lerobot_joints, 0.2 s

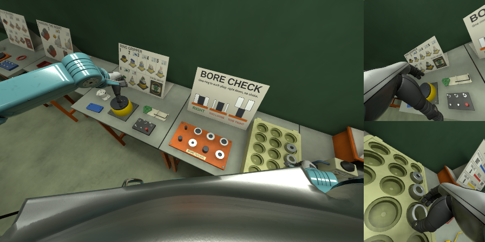R joints -37 18 31 98 4 -46 51, 155 -569 945, 0 0 -100, 45 -89 0, 51, tips 15 13 125, 21 79 125, 4 80 126. L joints 70 47 -79 107 43 -72 64, 509 206 1208, 0 0 -100, -100 0 0, 96, tips 15 12 123, 21 -106 124, 4 -106 125. Torso joints 580. Base. Camera 83 -7 1624, 53 -6 -85, -11 -99 0
{"right_j1.pos": -36.9, "right_j2.pos": 17.9, "right_j3.pos": 31.3, "right_j4.pos": 97.9, "right_j5.pos": 4.0, "right_j6.pos": -45.7, "right_j7.pos": 50.8, "right_grip.pos": 53, "right_thumb_x.pos": 15.0, "right_thumb_y.pos": 13.4, "right_thumb_z.pos": 124.6, "right_index_x.pos": 21.3, "right_index_y.pos": 79.4, "right_index_z.pos": 125.4, "right_middle_x.pos": 3.9, "right_middle_y.pos": 80.1, "right_middle_z.pos": 125.7, "left_j1.pos": 70.0, "left_j2.pos": 47.4, "left_j3.pos": -78.5, "left_j4.pos": 107.4, "left_j5.pos": 43.1, "left_j6.pos": -72.1, "left_j7.pos": 63.8, "left_grip.pos": 100, "left_thumb_x.pos": 15.2, "left_thumb_y.pos": 12.0, "left_thumb_z.pos": 123.1, "left_index_x.pos": 21.2, "left_index_y.pos": -105.7, "left_index_z.pos": 124.2, "left_middle_x.pos": 4.1, "left_middle_y.pos": -106.2, "left_middle_z.pos": 125.3, "t1.pos": 580.5, "forward.pos": 0.0, "left.pos": 0.0, "turn_left.pos": 0.0}

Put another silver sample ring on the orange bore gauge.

{"right_j1.pos": -36.0, "right_j2.pos": 17.7, "right_j3.pos": 30.9, "right_j4.pos": 96.0, "right_j5.pos": 3.3, "right_j6.pos": -44.4, "right_j7.pos": 50.8, "right_grip.pos": 45, "right_thumb_x.pos": 15.0, "right_thumb_y.pos": 17.4, "right_thumb_z.pos": 124.5, "right_index_x.pos": 21.3, "right_index_y.pos": 74.4, "right_index_z.pos": 125.4, "right_middle_x.pos": 3.9, "right_middle_y.pos": 74.2, "right_middle_z.pos": 125.7, "left_j1.pos": 69.9, "left_j2.pos": 47.4, "left_j3.pos": -78.6, "left_j4.pos": 107.4, "left_j5.pos": 43.1, "left_j6.pos": -72.1, "left_j7.pos": 63.8, "left_grip.pos": 100, "left_thumb_x.pos": 15.2, "left_thumb_y.pos": 12.0, "left_thumb_z.pos": 123.1, "left_index_x.pos": 21.2, "left_index_y.pos": -105.7, "left_index_z.pos": 124.2, "left_middle_x.pos": 4.1, "left_middle_y.pos": -106.2, "left_middle_z.pos": 125.3, "t1.pos": 580.4, "forward.pos": -0.2, "left.pos": -0.2, "turn_left.pos": 0.0}
